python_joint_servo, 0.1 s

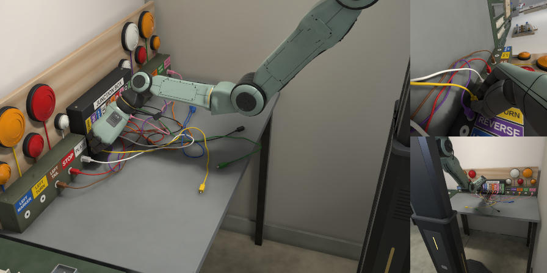R joints 2 30 61 37 -60 -116, 792 70 52, 64 -12 -75, 4 99 -13, 0, tips 21 43 149, 22 70 149, 8 54 76, -13 51 67. Torso joints 761. Base. Camera 20 1116 880, 30 -79 -54, -94 -35 -1
arm.servo_j([0.040, 0.521, 1.072, 0.644, -1.043, -2.027])
arm.gripper.move(0.000)
arm.move_thumb(0.021, 0.043, 0.149)
arm.move_index(0.022, 0.070, 0.149)
arm.move_middle(0.008, 0.054, 0.076)
arm.move_ring(-0.013, 0.051, 0.067)
torso.move(0.761)
base.move(0.000, 0.000, 0.000)

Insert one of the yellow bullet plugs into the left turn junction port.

arm.servo_j([0.032, 0.514, 1.064, 0.640, -0.978, -2.015])
arm.move_thumb(0.023, 0.065, 0.141)
arm.move_index(0.025, 0.048, 0.141)
arm.move_middle(0.008, 0.053, 0.076)
arm.move_ring(-0.013, 0.051, 0.068)
